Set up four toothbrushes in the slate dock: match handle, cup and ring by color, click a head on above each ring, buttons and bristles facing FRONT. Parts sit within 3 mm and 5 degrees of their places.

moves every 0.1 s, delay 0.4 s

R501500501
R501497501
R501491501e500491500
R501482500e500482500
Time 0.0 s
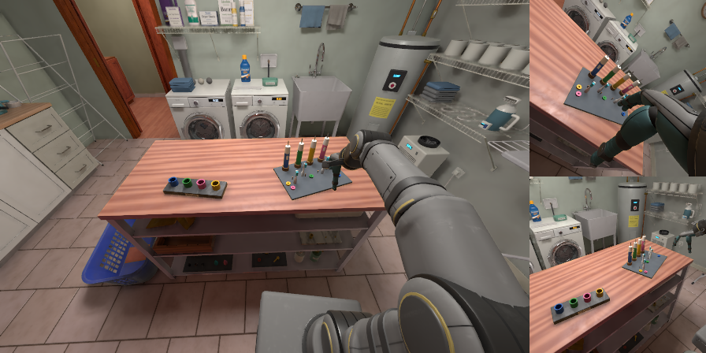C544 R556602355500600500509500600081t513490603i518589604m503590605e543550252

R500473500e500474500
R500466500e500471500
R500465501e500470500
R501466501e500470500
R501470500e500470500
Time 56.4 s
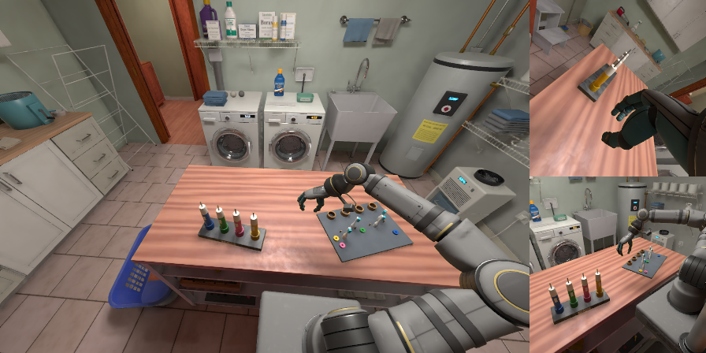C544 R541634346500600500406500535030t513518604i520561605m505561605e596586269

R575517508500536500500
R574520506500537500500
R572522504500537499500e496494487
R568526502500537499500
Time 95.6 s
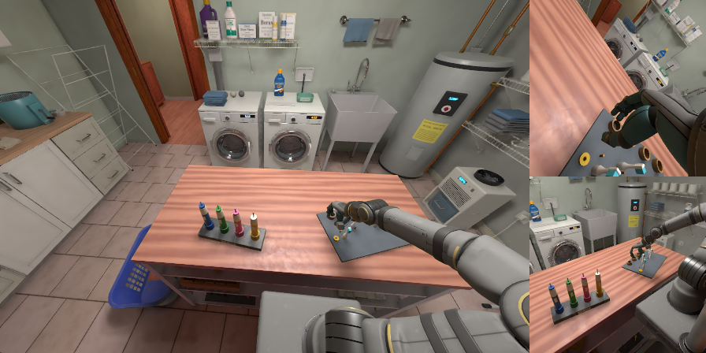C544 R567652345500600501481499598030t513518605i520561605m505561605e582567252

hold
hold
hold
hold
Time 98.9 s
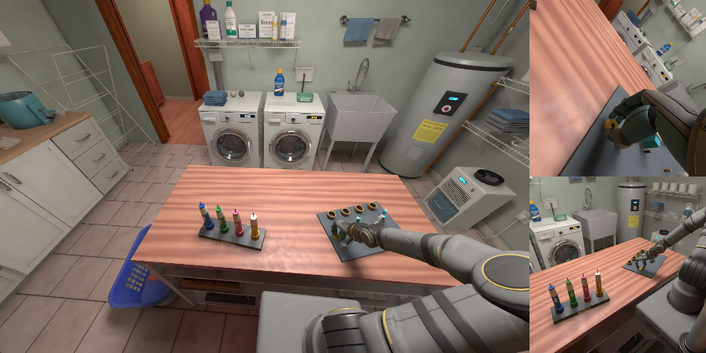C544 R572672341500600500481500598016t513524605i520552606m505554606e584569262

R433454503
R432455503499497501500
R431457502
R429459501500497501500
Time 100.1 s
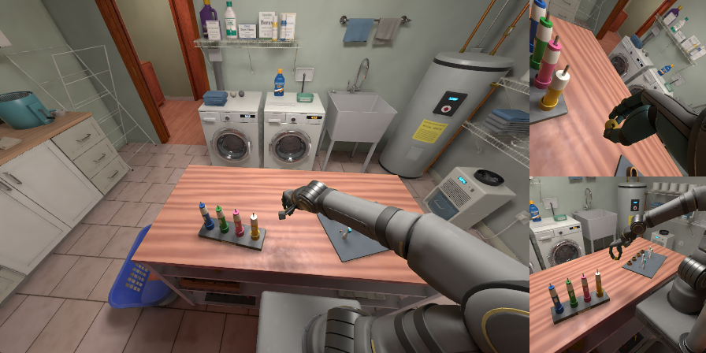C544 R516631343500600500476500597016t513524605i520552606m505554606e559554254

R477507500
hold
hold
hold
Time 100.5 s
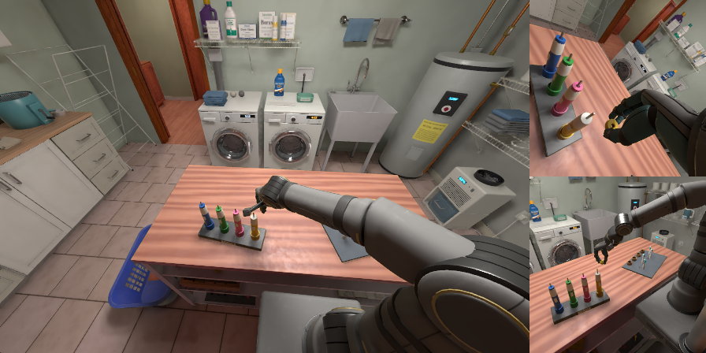C544 R493627342500600500474500597016t513524605i520552606m505554606e549552261

hold
R501501500
R500502500
R500503500
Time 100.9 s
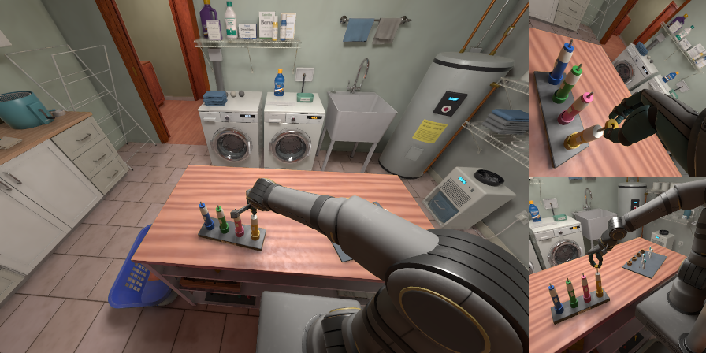C543 R491625344500600500474500597016t513524605i520552606m505554606e546548264

R500506500
R501513501
R501520501
R501523501
R501521500
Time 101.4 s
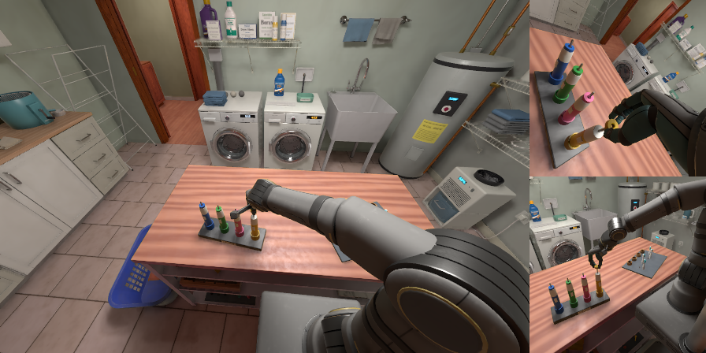C544 R487629342500600500474500597016t513524605i520552606m505554606e542551261

R502514501
hold
hold
R501501500
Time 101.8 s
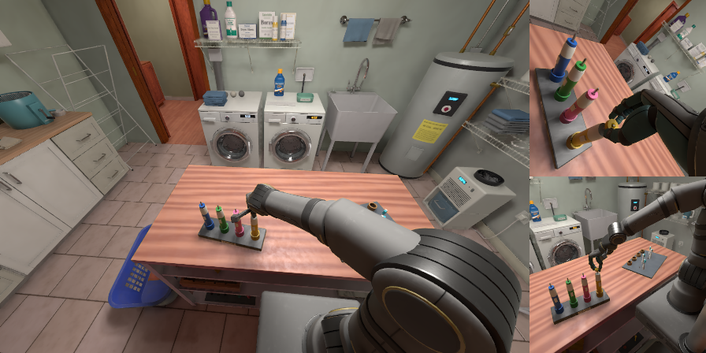C544 R487634342500600500474500597016t513524605i520552606m505554606e538551262

hold
hold
hold
Rt500505499m500497499
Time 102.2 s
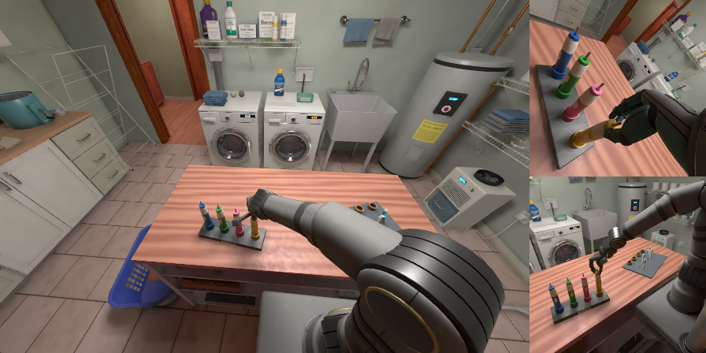C543 R491634344500600500474500597016t513524605i520551606m505554606e538548264

Rt500502500i500499500m500499500
Rt500499500i500501500m500501500
Rt500499500i500502500m500502500
Rt500498500i500502500m500502500
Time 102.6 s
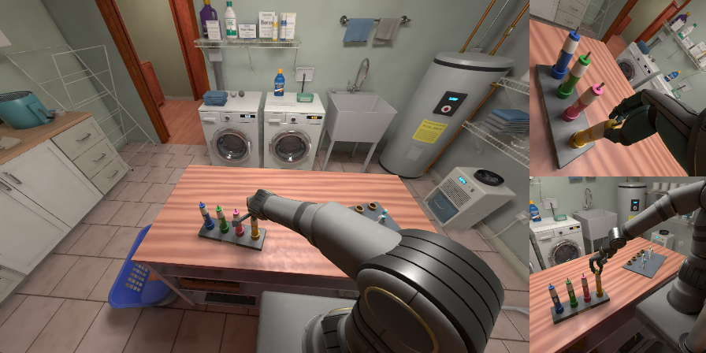C543 R490635344500600500474500597016t513524605i520551606m505554606e538548264

Rt500498500i500503500m500503500
Rt500496500i500506500m500504500
Rt500498500
hold
hold
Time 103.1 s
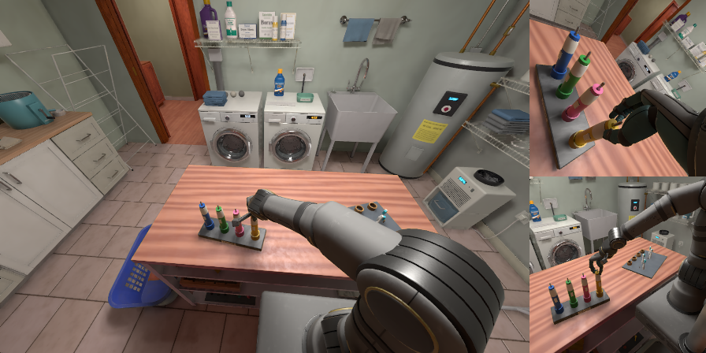C543 R490635344500600500474500597020t513522605i520554606m506556606e538548264

R501498501t500499500
R501490501t500498500i500502500m500501500
R501481501
R501474500
R501472500
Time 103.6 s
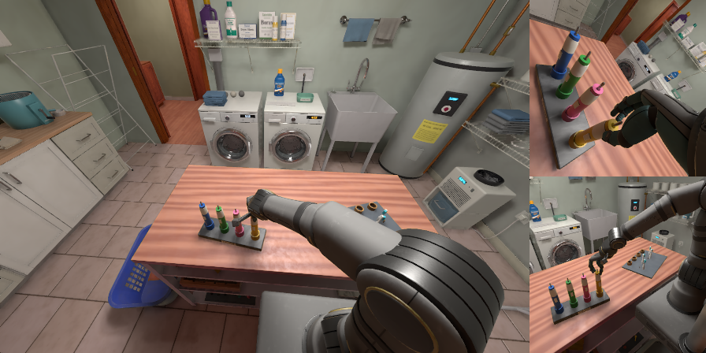C543 R491635344500600500474500597027t513520605i520559606m506559606e538548264

R501479500
hold
R501494500
hold
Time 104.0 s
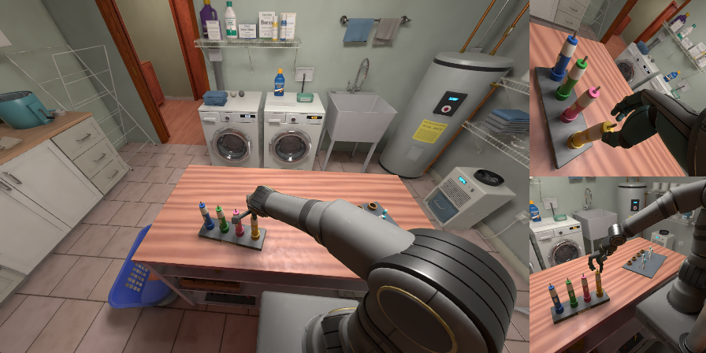C543 R491631344500600500474500597030t512518605i520561606m506560606e542548264

hold
hold
R501500501
Rt500497500i499504500m499497498
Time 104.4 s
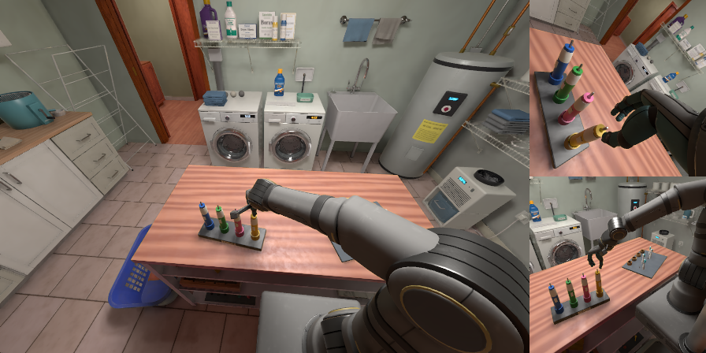C544 R487629342500600500474500597030t512518605i520561606m506560606e543551262

Rt500489501i497513501m499485488
Rt500479500i496522500m499480474
Rt500476498i495521498m500482464
Rt500482497i495514497
Ri497507498
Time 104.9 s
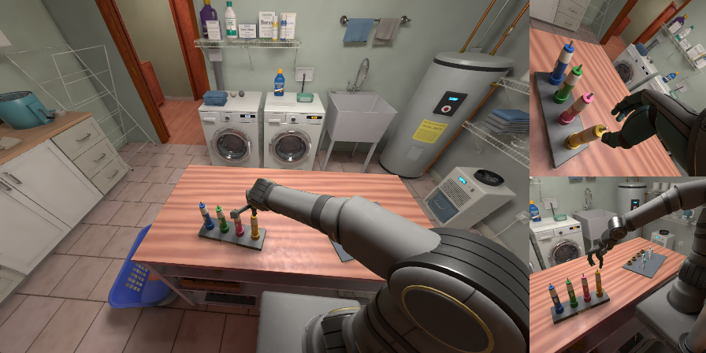C544 R487628342500600500474500597032t512516605i520564606m505558604e544551262

Rm501499495
Rm500500496
R503500500t501507501i500498501
R514501500t500513501i499492501
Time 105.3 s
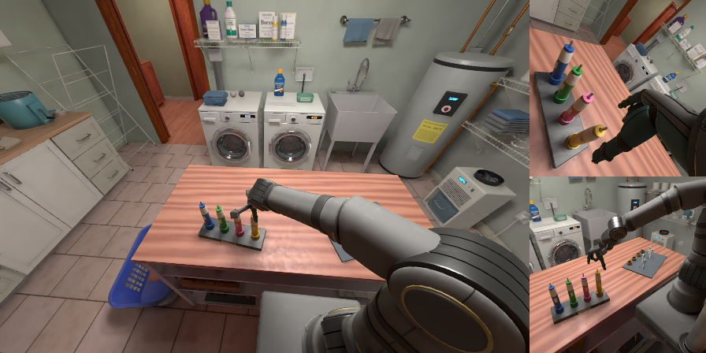C544 R487628342500600500474500597058t512492604i514588604m505537567e544551262

R529504499t500516501i499489501e524502496
R548507499t500514500i500489500
R564509499500501500500t500513500i500488500
R574511499500502500500t500514500i500487500
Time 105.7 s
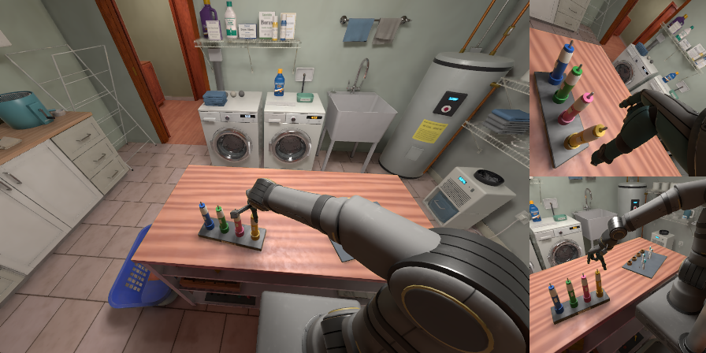C543 R491625344500600500474500597056t513494604i513588604m505536563e547548264

R579513499t500512500i500487500
R581515498500503500500t500503500i500488500
R581517498500504500500t500501500i500495500
R581519499500506500500t500502500i500496500e532517474
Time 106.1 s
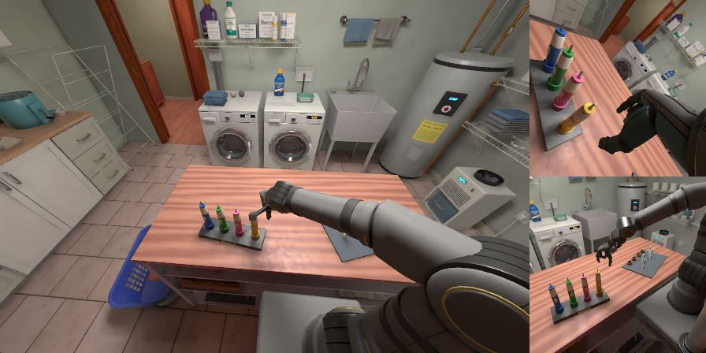C543 R505627344500600500475500597030t513511604i513572605m505536563e557549263

R581521500500508500500i500497500m500500499e523515476
R580524500500510499500t500501500i500498500m501500500e517512480
R580525500500511499500t500502500i500498500e513511485
R579526500500512499500t500503499i500497499m500500499e512510490
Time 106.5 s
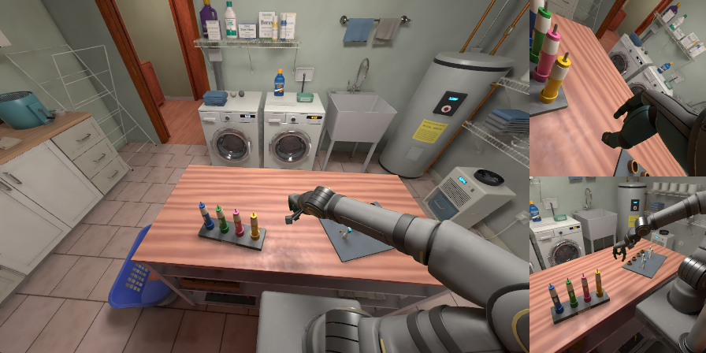C544 R526635341499600500478500597018t512518604i513560605m505536563e570558254

R579527501500513499500t500502500i500498500m499500500
R577527500500513499500t500499500i500501500
R573527499500512499500t500499500m500500501
R560526499500509500500t500499500i500501500
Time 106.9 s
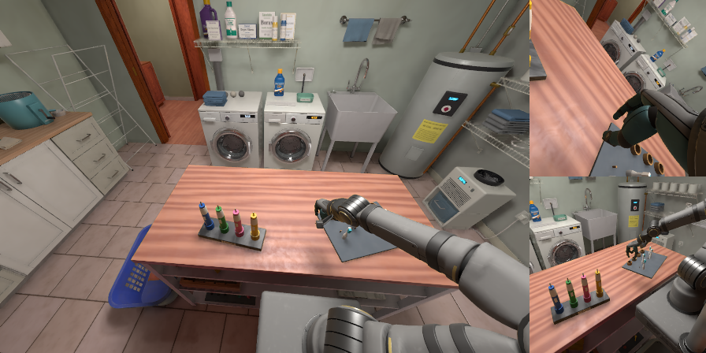C544 R551642341499600501487499599014t513521604i513558605m506536562e577563247

R545524499499506499500
R527517500
R514510500500502499500
hold
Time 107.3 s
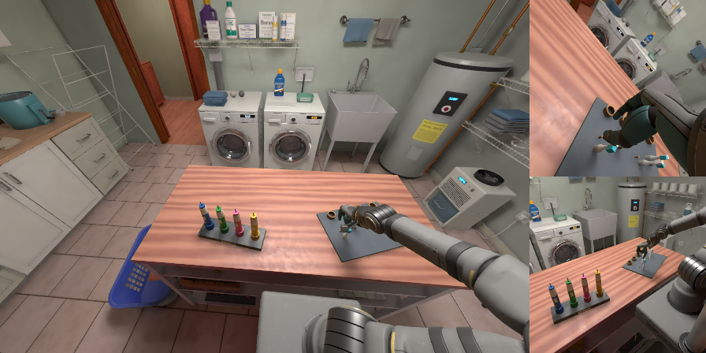C544 R574651341499600501500499600013t513521604i513558605m505536562e581566246

R502501500500501500500
hold
hold
R500505501
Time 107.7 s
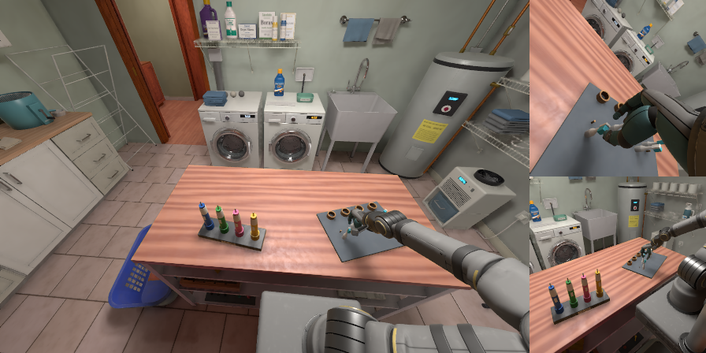C544 R583656341500600500504500600013t513521604i513558605m505536562e584569247

R500511502
R500515502
R500516501t500502500i500498500
R500513500t500504500i500496500
Rt500504500i500496500
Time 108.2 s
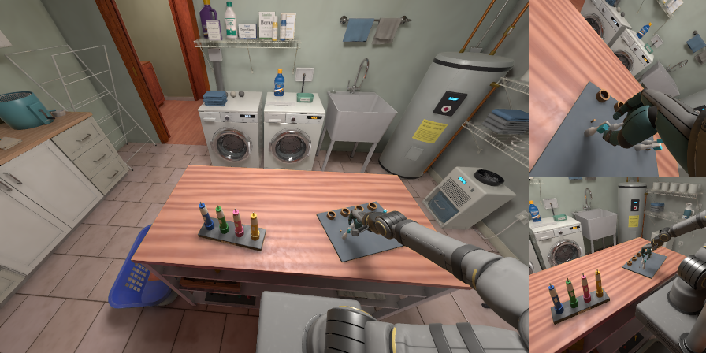C544 R583657341500600500505500600013t513521604i513558605m505536562e583568248

Rt500504500i500496500
Rt500503500i500496500
R500501501t500503500i500496500
Rt500504500i500495500
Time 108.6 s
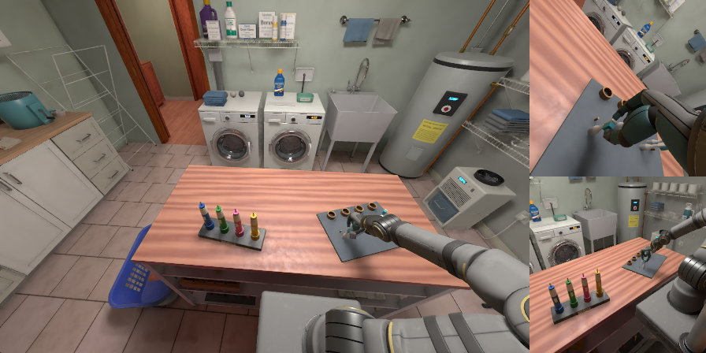C544 R583661341500600500505500600010t513524604i513555605m505536562e583567252

Rt500502499i500498499
Rt501506498i501494498m500500498
Rt501507497i501493497m500500497
Rt500508498i501493498
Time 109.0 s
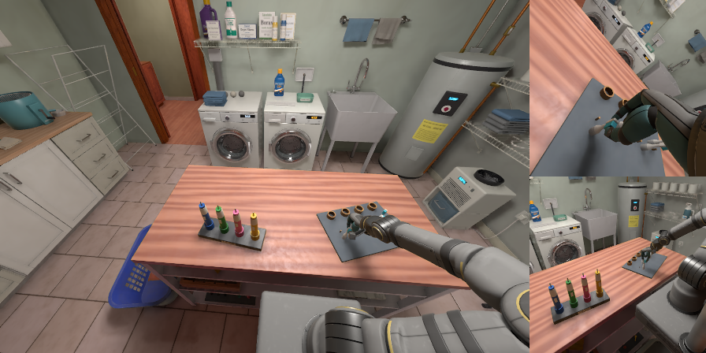C544 R583662341500600500505500600005t513527604i513552606m505536562e582567253

Rm500500497
hold
R500498500t501507498i501493498m500500497
R499489501
R497479502e503504484
R486472508m500500497e497498489
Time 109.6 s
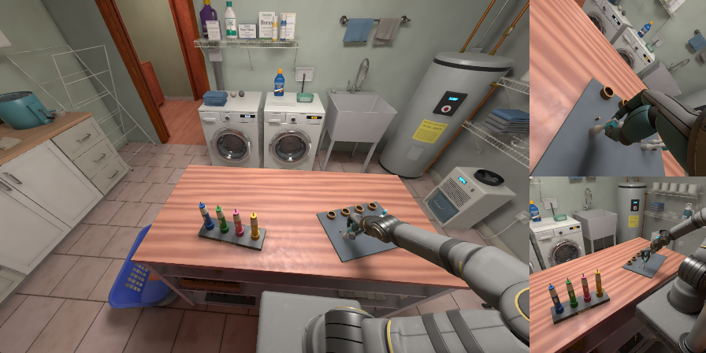C544 R583662341500600500505500600004t513527604i513550605m505536559e582567253

R471469514e487490501
R453471522e475480517
R438473528e465475528
R428475530499501500500m500501499e458475533
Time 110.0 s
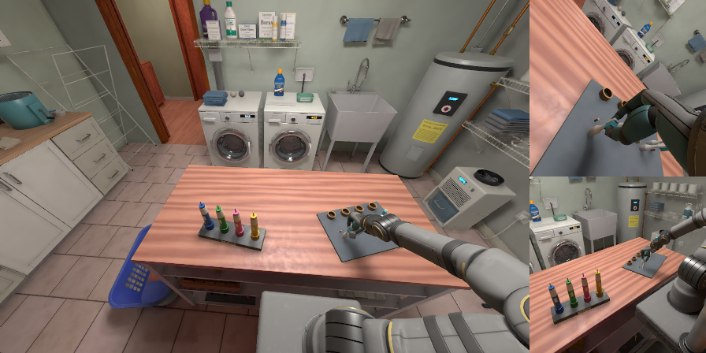C544 R582660341500600500505500600004t513528604i513551605m505536557e582567251

R423476530e455477533
R421476528500501500500e455481530
R420476525501501500500e457486526
R420474522501502500500
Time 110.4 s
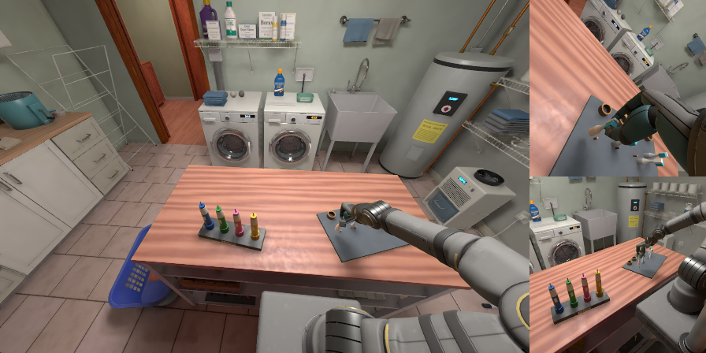C544 R571651346500600500505500600004t513528604i513551605m505537554e577563254

R419473518
R419471515500502500500
R419470512500502501500e476499522
R419468509500503501500e481503525
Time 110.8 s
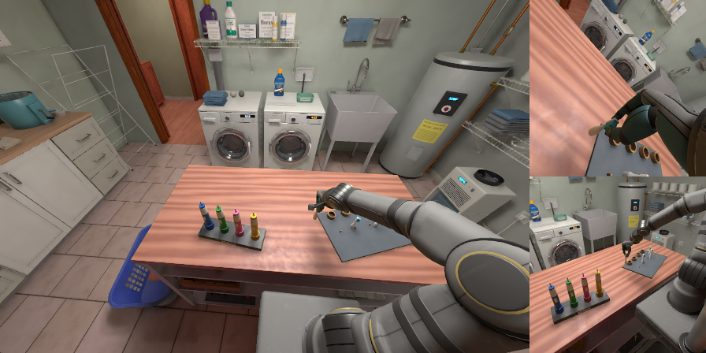C544 R548643355500600499506501600004t513528604i513551605m505538553e563556263

R419468506501503501500e484506529
R419468503501503500500e483509533
R418469500501503500500
R418469498500503500500
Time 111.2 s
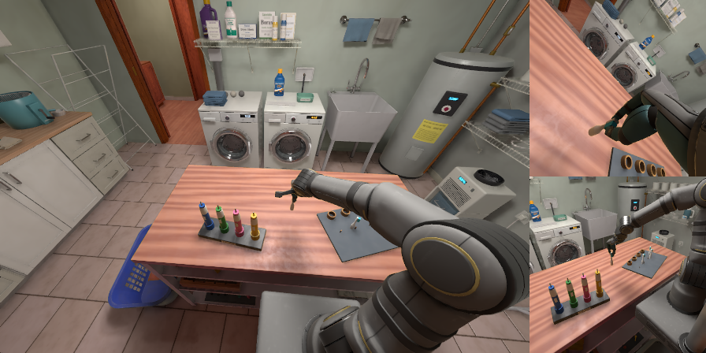C544 R523635360501600499509501600004t513528604i513551605m505538553e553554270

R418470495500503500500
R418472492500504500500
R417475489500504501500
R417478486500504501500e443528530
